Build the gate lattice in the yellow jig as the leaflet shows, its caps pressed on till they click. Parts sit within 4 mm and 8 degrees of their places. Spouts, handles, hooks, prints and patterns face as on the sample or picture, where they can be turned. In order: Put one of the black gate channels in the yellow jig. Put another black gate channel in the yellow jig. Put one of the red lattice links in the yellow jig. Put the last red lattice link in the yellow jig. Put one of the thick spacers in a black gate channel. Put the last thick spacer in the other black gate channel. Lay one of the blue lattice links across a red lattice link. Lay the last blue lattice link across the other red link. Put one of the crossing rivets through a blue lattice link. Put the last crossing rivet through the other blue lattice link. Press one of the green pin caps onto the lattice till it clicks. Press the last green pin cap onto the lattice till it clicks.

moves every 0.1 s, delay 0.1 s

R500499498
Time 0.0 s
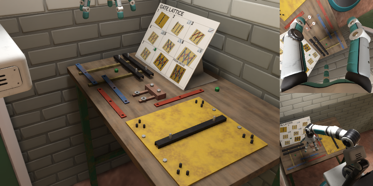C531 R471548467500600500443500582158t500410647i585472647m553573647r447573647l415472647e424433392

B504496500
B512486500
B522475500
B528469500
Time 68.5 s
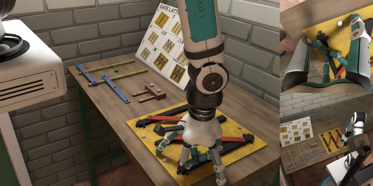C531 R533622369500600500567500574015t500485632i592470644m509512632r491513633l411471645e497463367

Rt500504497i499500500m498498498r502496498
R500500499t500502499i499500500m499499499r501499499
Rt500499500i501500500m501500500r500501500
Ri501500500m501501500
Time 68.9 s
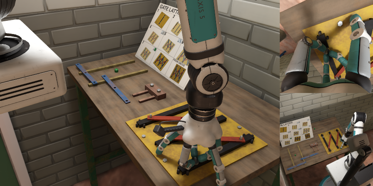C531 R533622369500600500567500574015t500485632i591471645m509512632r490513633l411471645e498464367

R499501500t500498500r499501500
R499500500t500498500m501502500r499502500
Rt500496500i502499499m502503500r497503500l497499499
Rt500494500i508497495m503505500r496505500l490497495
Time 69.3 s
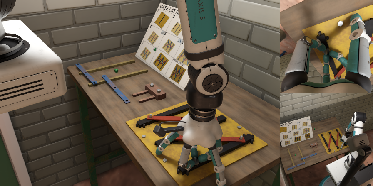C531 R533622369500600500567500574018t500483632i592470644m510513632r490514632l411471645e498464367

Ri511496493r497503500l487496493
Rt500499500i511496493m501501500r500501500l487496492
R499493500t500499500i511497492m501502500r499501500l488496491
R499484500i509497493l489496492
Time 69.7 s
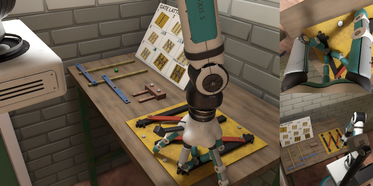C531 R533622369500600500567500574028t500478632i602467639m512517632r487518632l400468639e498464367

R494476508500501500500i507498494r499501500
R486471521500502500500i505498495l495498495
R479475534500503500500i503499497
R474486543500503500500i504499496l498499498
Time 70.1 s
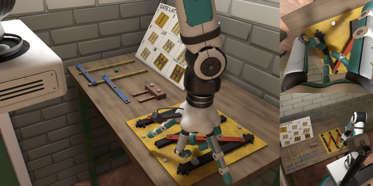C531 R530611375500600500568500573029t500478632i610464632m513519632r486518632l389464631e488454372

R471495547501504500500i504499496
R471498548501504500500
R471499547501504501500
R471499547501504501500
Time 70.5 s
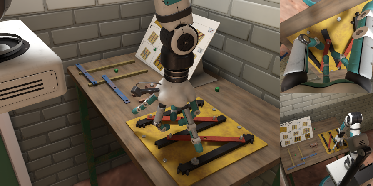C531 R518609396500600499572500569029t500477632i610464632m513519632r486518632l387463629e482451385

R471500547501504500500
R471500548501504500500
R471499548501504501500
R471499548501504501500
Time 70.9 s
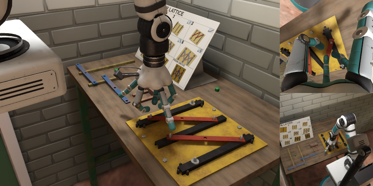C531 R507609414500600500576500565029t500477632i610464632m513519632r486518632l387463629e477451395

R471500547501504501500
R471500547501504501500
R472500548501504500500
R472499548502504500500
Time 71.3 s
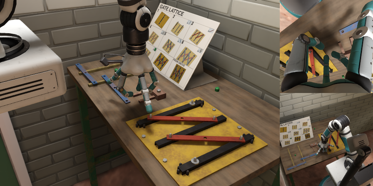C531 R494609435500600500580500560029t500477632i610464632m513519632r486518632l387463629e468452407

R472499548502504501500
R472501547501504501500
R473507545501504501500
R474515542501504501500
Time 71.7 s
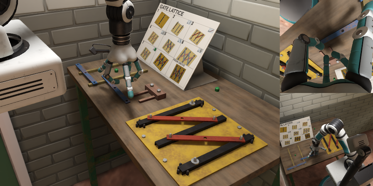C531 R482609456500600501583500555029t500477632i610464632m513519632r486518632l387463629e459455418

R481522530501503500500
R491526515
R498520503
R500508499
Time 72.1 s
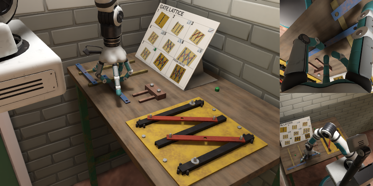C531 R474620470500600501586500551029t500477632i610464632m513519632r486518632l387463629e456465430

hold
hold
hold
hold
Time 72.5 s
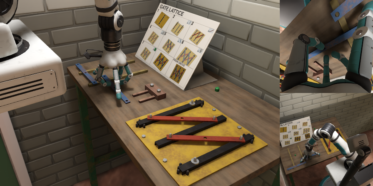C531 R474621470500600501586500551029t500477632i610464632m513519632r486518632l387463629e457465430

hold
R500499498
hold
R500499498
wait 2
R500506498500501501500
R500513497
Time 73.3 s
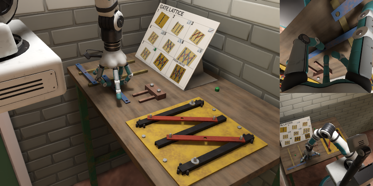C531 R474621470500600502586500551029t500477632i610464632m513519632r486518632l387463629e457465430

R501513498
R500508499
hold
R499500499
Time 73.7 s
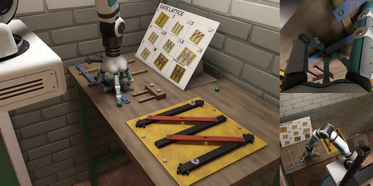C531 R474626469499600501586500551029t500477632i610464632m513519632r486518632l387463629e458469432

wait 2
Rt500501500i503499497m500499500r501499500
Rt500505500m498496500r503496500
hold
Rt500504500m497496500r503496500
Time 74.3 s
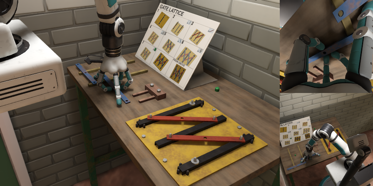C531 R474626469499600501586500551025t500480632i610464632m512517632r488517633l387463629e458469432

Rt500504500m497496500r503496500
Rt500499500m497496500r501500500
Rt500501499m499499499r501499499
Rt500506495i500500499m497496496r503495495l503501502
Rt500511492i497501502m496493493r506492493l506502505
Rt500512492i495502505m495492493r506491493l506502505
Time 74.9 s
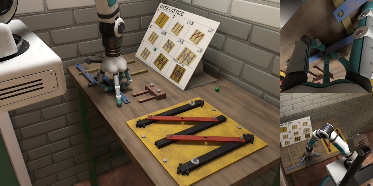C531 R474626469499600501586500551017t500483632i609465633m509514632r491514632l389464630e458469432

R500498499i495501504l506502505
R500492499i496501503l506502505
R501484498m496492495r503491495l506502505
R504472495i497501502l506502504
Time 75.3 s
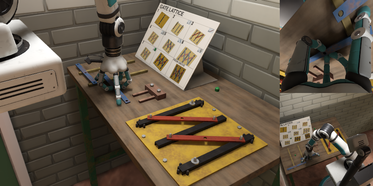C531 R474624469499600501586500551015t500484631i603467638m508513631r492513631l395466636e458467431

R508464491500501500500l506502504
R518466482500507500500i498501502l506502504
R528475472500514500500i497501502m497491494l506502504
R534486467500517500500l507502504
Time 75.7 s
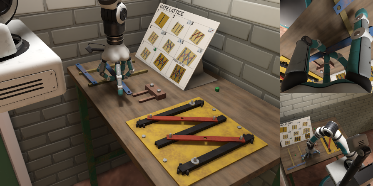C531 R480611464499600502590500544015t500484632i601467640m508513631r492513632l402468641e459457420

R536494466499518500500i499500500r503491494l505502503
R536498465499519500500
R536499465499519500500l503501501
R537499465499519500500
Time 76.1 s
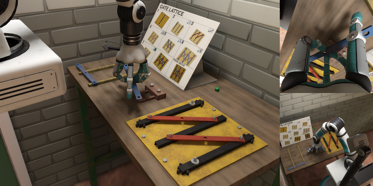C531 R493609451499600501598501521015t500484632i595469643m508513631r492513632l408470644e466455414

R537499465499519500500
R536499464500519499500t500511492m498491495r502491494l501501501
R536499464500519499500
R536499465499519499500
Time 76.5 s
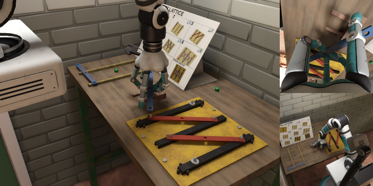C531 R510609436499600501600501493015t500484632i594469644m508513631r492513632l410471645e475455405

R536500466499519500500
R536503466499518500500
R534507467499517499500
R524514476499512499500
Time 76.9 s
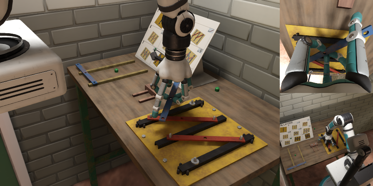C531 R526610422499600501594501465015t500484632i594469644m509513631r492513632l410471645e484457397

R513518486500507500500
R505513494
hold
Rm498491494r501490494l500499499
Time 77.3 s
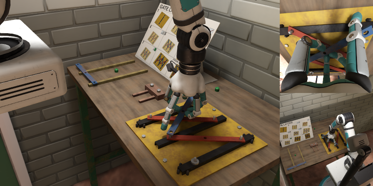C531 R533617414499600501588501453015t500484632i594469644m509513631r492513632l411471646e491463394

R498498500500500499500
hold
hold
R499501500497499502500
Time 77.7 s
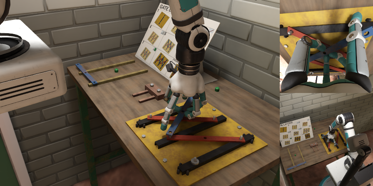C531 R533617415500600501588500453015t500484632i594469644m509513631r491512632l411471645e491463394

R499503501494499504500
R500505500
R500506499499500501500
R499506499
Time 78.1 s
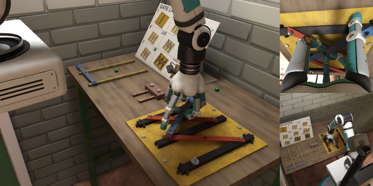C531 R533618415496600495589501454015t500484632i594469644m509513631r491512632l411471645e492465396

R500504499
hold
hold
R499499499
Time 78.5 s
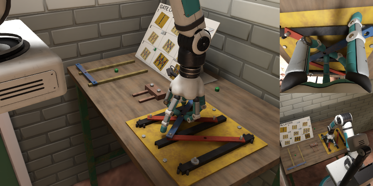C531 R533620415496600495589501454015t500484632i594469644m509513631r491512632l411470645e493467397

Rt500511491m499491495l500501501
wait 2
R500500499t500506496i503499498m500495498r500495498l501500500
Rt500500501i501500500m499500500r500499500l500499499
Rt500499500m500501500r500501500
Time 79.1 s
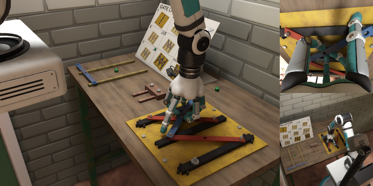C531 R533621415496600495589501454016t500483632i594469644m509513632r491513632l411471645e493468397

Rr499501499
R499499500t500500498m501501499
Rt500499498m501501499r499501499l498500499
Rt500495500i504499497m504504500r496504500l495498498
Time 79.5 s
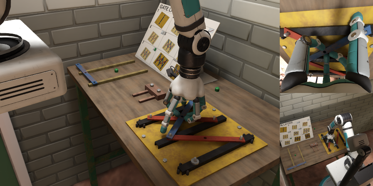C531 R533621415496600495589501454019t500482632i595469643m509514632r491514632l410470644e493468397

Ri510497493m504504501r496505501l489497494
Ri513496491l487496492
Ri513496490m502502501l487496491
R500498499i507497494r499500500l489497492
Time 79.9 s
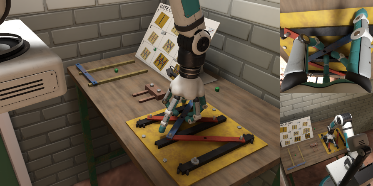C531 R533621415496600495589501454029t500477632i605466636m513518632r487518632l400467639e493468397

R499491499l492497494
R497482501500499500500i504499496l494498495
R488475509500497500500l496499496
R478474519500494500500
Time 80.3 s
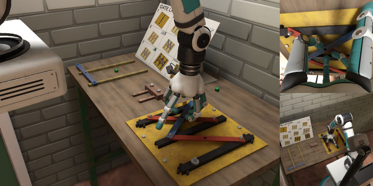C531 R532617415496600495589501454030t500477632i609464633m513518632r486518632l390464632e491465396

R468481528501491500500i502499498
R462491533501488500500t500501500
R460497535501487500500l500500501
R461499536502487500500i504499496l500500501
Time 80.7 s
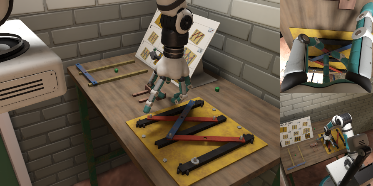C531 R517609428497600495595501469030t500477632i608465634m513518632r486518632l388464629e478457404

R461499535502488501500l499500500
R460499534501488501500
R460499535501487500500
R460499535502487500500i506498494
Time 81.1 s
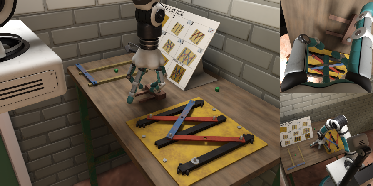C531 R502609442498600496599502485030t500478632i608465633m513518632r486518632l387464629e471456410

R461499535502488500500
R461499534502488500500
R461499534501487500500i504498496
R460499535501487500500
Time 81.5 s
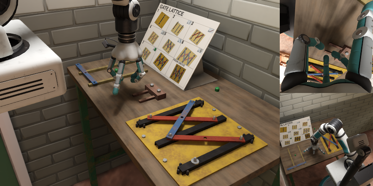C531 R483609460499600498600501506030t500478632i610464632m513518632r486518632l387464629e458456421

R460499535501487500500i504499496
R461499535502488501500i503499497
R461499534502488501500
R461499534501487500500
